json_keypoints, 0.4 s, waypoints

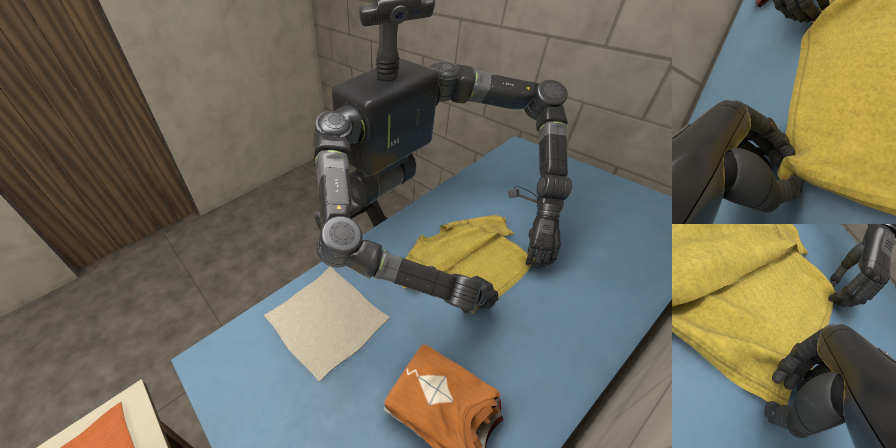R 475 -135 816, -1 4 -100, -13 99 4, 20, tips 15 27 125, 21 62 126, 4 63 126, -12 63 121, -28 64 109. L 490 132 816, 3 -3 -100, -53 85 -4, 19, tips 15 -29 125, 21 -63 125, 4 -62 125, -12 -62 122, -28 -64 109. Base. Camera 756 -721 1712, -61 39 -69, 61 79 -9
{"right": {"points": [475.9, -140.2, 936.1, 477.9, -154.6, 815.3, 472.7, -115.2, 817.1], "thumb": [14.9, 27.5, 124.9], "index": [20.8, 61.6, 125.8], "middle": [4.4, 63.0, 125.5], "ring": [-12.2, 63.5, 121.2], "little": [-27.9, 64.2, 109.0]}, "left": {"points": [487.4, 136.4, 935.9, 480.2, 148.8, 815.3, 500.6, 116.1, 816.8], "thumb": [15.1, -28.9, 124.9], "index": [20.9, -62.8, 125.2], "middle": [4.1, -62.2, 125.2], "ring": [-12.4, -61.9, 121.7], "little": [-27.5, -64.1, 109.3]}, "base": [0.0, 0.0, 0.000]}

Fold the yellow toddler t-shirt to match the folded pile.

{"right": {"points": [475.1, -133.7, 935.0, 475.8, -138.3, 814.6, 473.1, -118.2, 815.6], "thumb": [14.8, 38.5, 124.5], "index": [20.7, 51.3, 125.4], "middle": [4.4, 53.7, 125.6], "ring": [-12.2, 56.9, 121.2], "little": [-27.5, 55.9, 109.0]}, "left": {"points": [490.9, 131.5, 934.4, 487.7, 137.6, 814.0, 500.3, 117.4, 815.0], "thumb": [15.1, -36.7, 124.1], "index": [20.9, -55.5, 125.2], "middle": [4.1, -53.9, 125.2], "ring": [-12.4, -53.7, 121.8], "little": [-27.6, -55.8, 109.3]}}
